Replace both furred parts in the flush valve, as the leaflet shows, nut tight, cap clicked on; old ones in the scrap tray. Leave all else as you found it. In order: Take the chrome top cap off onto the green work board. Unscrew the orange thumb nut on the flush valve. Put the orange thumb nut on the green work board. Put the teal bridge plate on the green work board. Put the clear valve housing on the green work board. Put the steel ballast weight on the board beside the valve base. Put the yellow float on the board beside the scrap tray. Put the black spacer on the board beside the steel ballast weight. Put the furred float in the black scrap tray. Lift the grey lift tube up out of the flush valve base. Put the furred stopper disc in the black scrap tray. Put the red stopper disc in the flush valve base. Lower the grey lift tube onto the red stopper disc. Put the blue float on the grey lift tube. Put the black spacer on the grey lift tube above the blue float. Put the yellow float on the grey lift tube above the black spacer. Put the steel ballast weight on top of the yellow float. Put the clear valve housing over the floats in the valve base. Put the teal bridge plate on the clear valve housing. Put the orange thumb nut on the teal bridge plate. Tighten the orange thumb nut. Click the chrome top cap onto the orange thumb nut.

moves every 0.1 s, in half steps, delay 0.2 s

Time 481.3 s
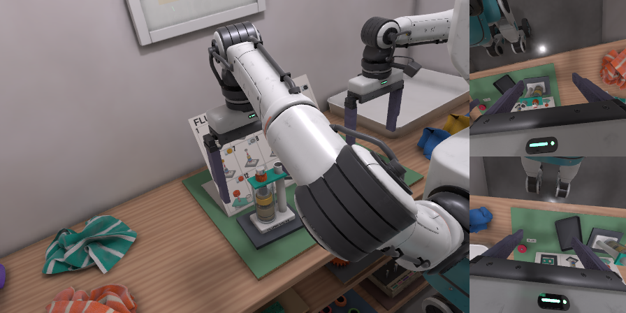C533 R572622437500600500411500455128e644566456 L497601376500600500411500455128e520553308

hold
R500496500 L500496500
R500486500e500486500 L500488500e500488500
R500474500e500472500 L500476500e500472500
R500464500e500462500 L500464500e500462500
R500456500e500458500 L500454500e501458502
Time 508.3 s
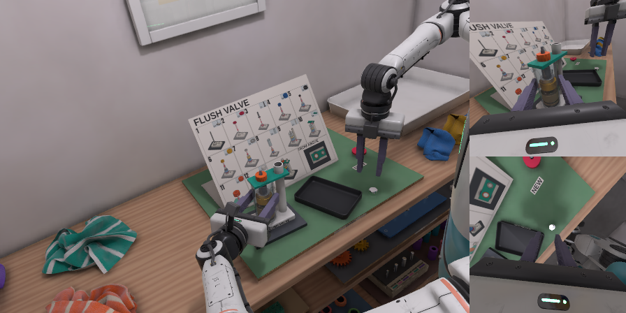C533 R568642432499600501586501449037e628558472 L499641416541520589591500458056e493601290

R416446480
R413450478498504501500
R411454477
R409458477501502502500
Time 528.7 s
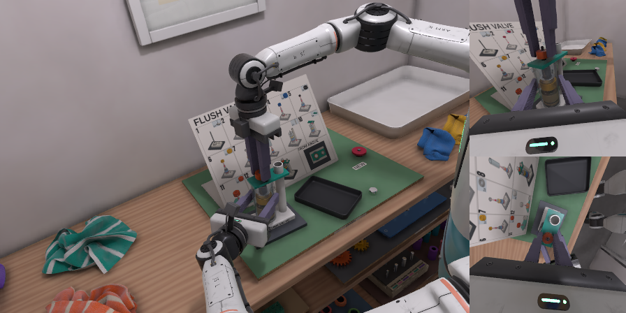C533 R498624414500600500568500427027e569553440 L499641416541520589591500458056e493601290

R499500502500398500500
R499500502500396500500
R499500502500396500500
R501500502500396500500
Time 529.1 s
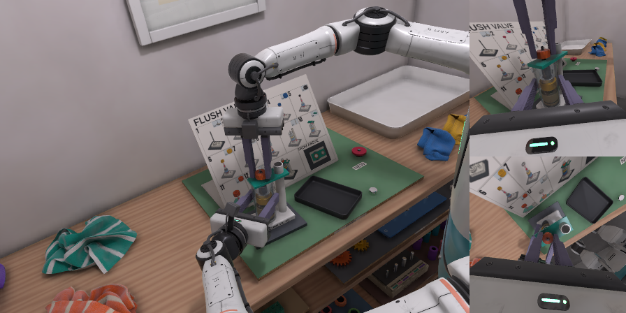C533 R498624414500600500600500495027e568555441 L499641416541520589591500458056e493601290

R501500502500396500500
R501500502500398500500
R501500502500398500500
R501500502500396500500
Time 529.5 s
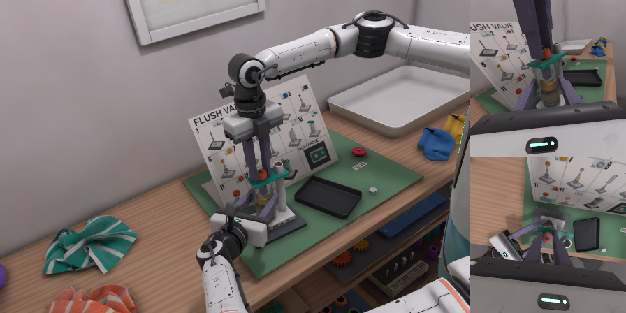C533 R498624414500600500574500567027e568557441 L499641416541520589591500458056e493601290

R501500502500396500500
R501500502500396500500
R501500502500396500500
R501500504500398500500
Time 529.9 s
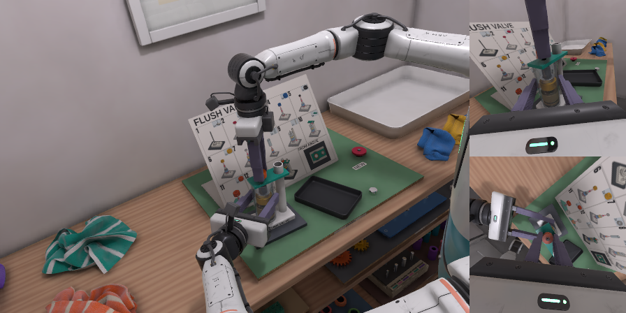C533 R498624414500600500506500600027e568558441 L499641416541520589591500458056e493601290

R501500504500398500500
R501500504500396500500
R501500504500396500500
R501500504500396500500
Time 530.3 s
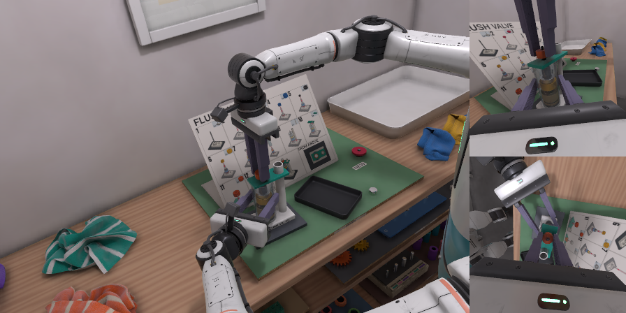C533 R498624414500600500434500575027e568559441 L499641416541520589591500458056e493601290

R501500504500396500500
R499500504500398500500
R499500504500398500500
R499500504500396500500
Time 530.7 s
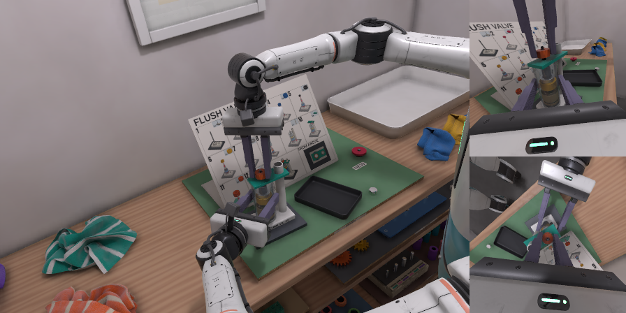C533 R498624414500600500400500506027e568560441 L499641416541520589591500458056e493601290

R499500504500396500500
R499498504498394501500
R499498504498392501500
R499498504498392501500
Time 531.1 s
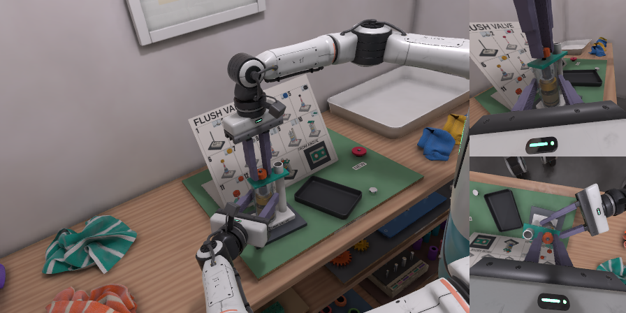C533 R498624414500600501425501434027e568561441 L499641416541520589591500458056e493601290

R499496502498394501500
R499496502498394501500e502492501
R499496502498416501500
R499496502498460501500
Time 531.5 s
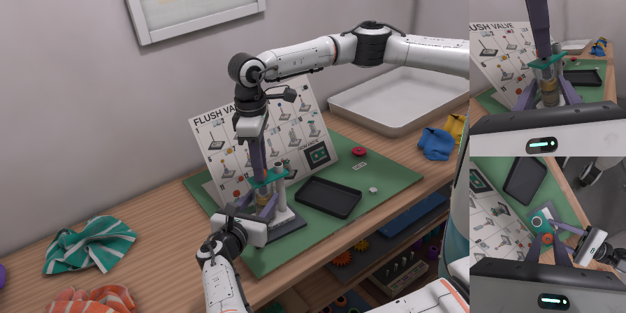C533 R498624414500600501496501400027e568561441 L499641416541520589591500458056e493601290

R499496502498490501500
hold
hold
R499496502500502500510
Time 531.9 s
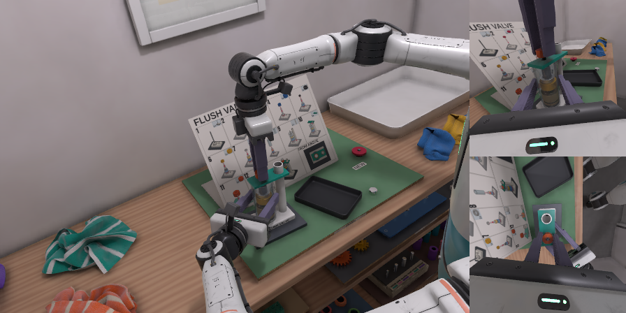C533 R498624414500600501525501403027e568561442 L499641416541520589591500458056e493601290

hold
hold
R500498500498500499500
R499502498498524499500
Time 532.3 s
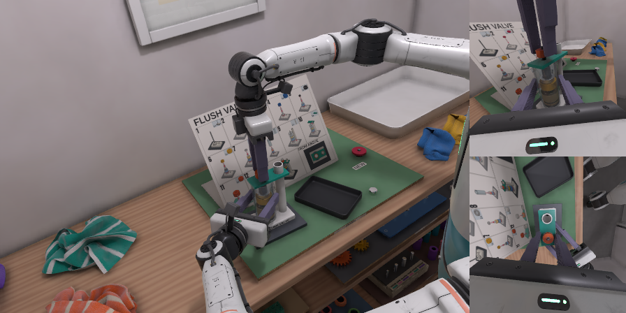C533 R498623414499600501524501403037e568561442 L499641416541520589591500458056e493601290

R498502501500566500500
R498502501502596499500
R498502501500606500500
R500502500500606500500
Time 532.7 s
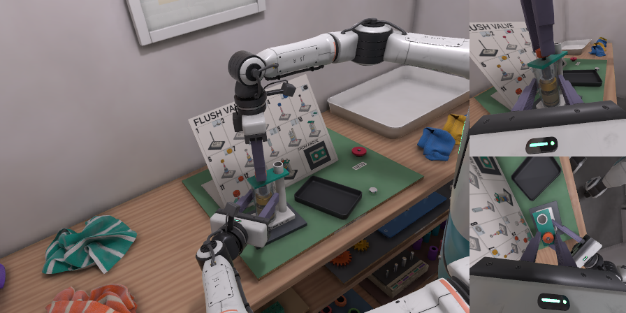C533 R498623414500600500482500402037e568560441 L499641416541520589591500458056e493601290

R501502502499606498500
R498502501499606498500
R498502501500608500500
R499502498500608500500
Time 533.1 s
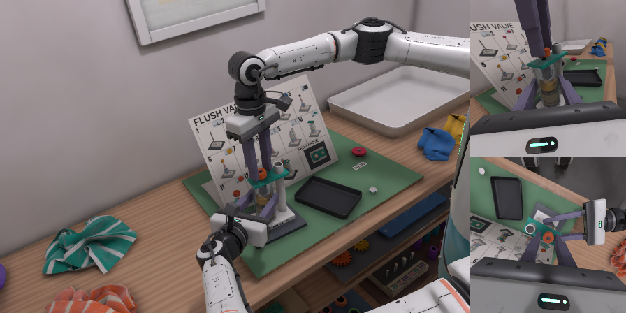C533 R498623414501600500417501445037e568560441 L499641416541520589591500458056e493601290

R500502500500606500500
R498502501500606500500
R498502501500606500500
R498500501500606500500
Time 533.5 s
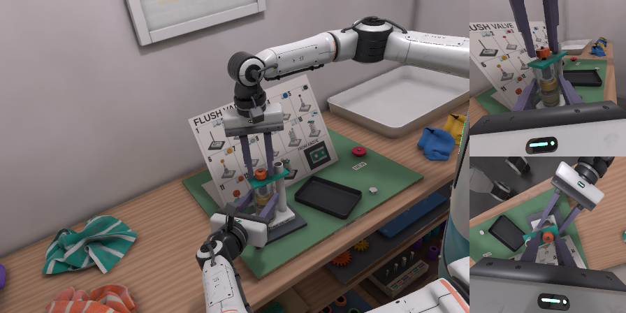C533 R498623414500600500403500522037e568559441 L499641416541519589591500458056e493601290

R498500501500606500500
R498502501500606500500
R500502500500608500500
R500502500500608500500
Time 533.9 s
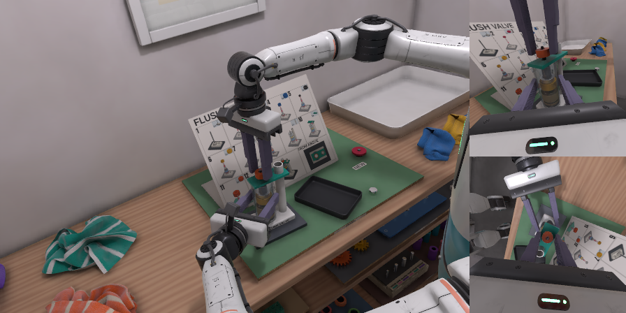C533 R498623414500600500448500586037e568558441 L499641416541520589591500458056e493601290

R499502502500606500500
R499502502500606500500
R498502501500606500500
R498502501500606500500e501484498
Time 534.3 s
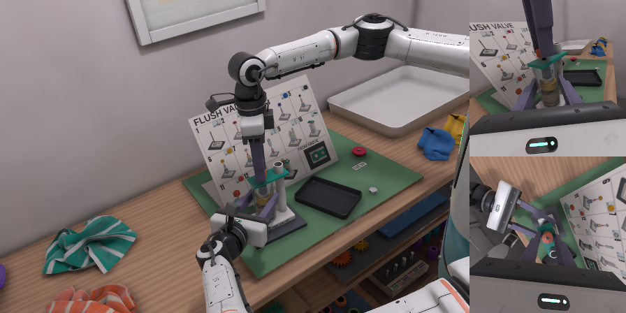C533 R498623414500600500527500596037e568557441 L499641416541520589591500458056e493601290

R498500501500606500500
R498500501500582500500
R500502500500540500500
hold
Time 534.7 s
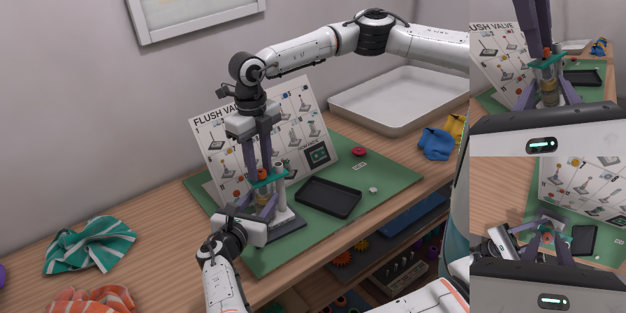C533 R498623414500600500584500554037e569555441 L499641416541519589591500458056e493601290

hold
R499502502499500498463
hold
hold
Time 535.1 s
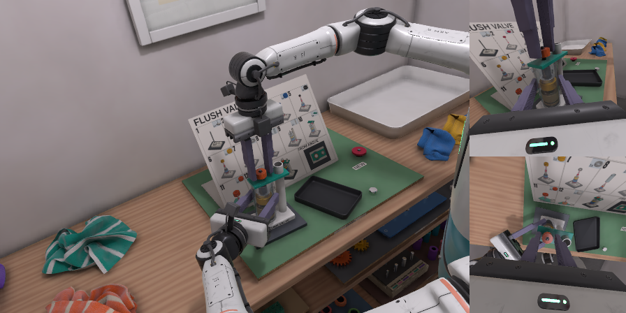C533 R498623414500600500587500550037e569555441 L499641416541519589591500458056e493601290

hold
hold
hold
R500500500500476500500
R500500500500432500500
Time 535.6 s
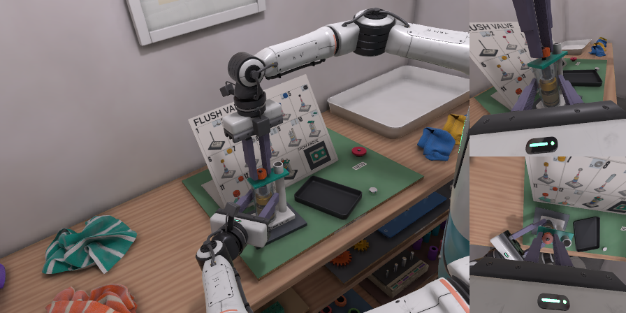C533 R498624414500600500587500550027e568555441 L499641416541519589591500458056e493601290

R500500500500402500500
R501500502500394500500
R502500501500392500500
R502500501500392500500
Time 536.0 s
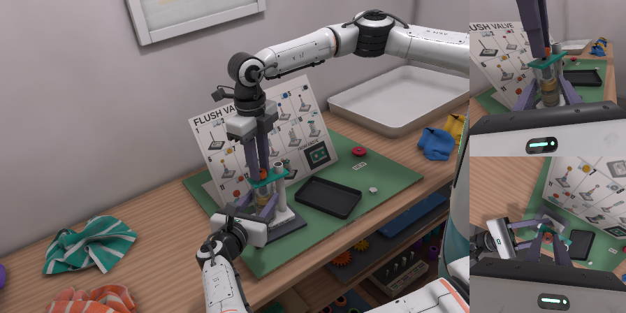C533 R498623414500600500550500587027e568556441 L499641416541519589591500458056e493601290

R502500501500392500500
R502500501500392500500
R503500503500392500500
R501500504498392501500
